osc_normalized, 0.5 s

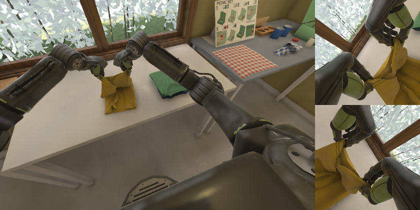R 656 -59 138, 16 -4 -99, 84 52 12, 2, tips 17 33 123, 21 53 124, 5 48 126, -13 47 122, -28 49 109. L 657 64 140, 16 1 -99, -90 42 -14, 1, tips 14 -31 123, 18 -48 125, 5 -47 126, -13 -47 122, -27 -49 109. Base. Head -20 52. Camera 95 -26 545, 58 -21 -79, -34 -94 0

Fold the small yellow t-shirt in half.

[-0.042, -0.075, 0.008, -0.003, -0.045, 0.141, 1.00, 0.000, 0.000, 0.000, 0.000, 0.000, 0.000, 0.000, 0.000, 0.000, 0.000, 0.000, 0.000, 0.000, 0.000, 0.000, -0.114, -0.076, 0.007, 0.003, -0.037, 0.145, 1.00, 0.000, 0.000, 0.000, 0.000, 0.000, 0.000, 0.000, 0.000, 0.000, 0.000, 0.000, 0.000, 0.000, 0.000, 0.000, 0.000, 0.000, 0.000, 0.000, 0.000]
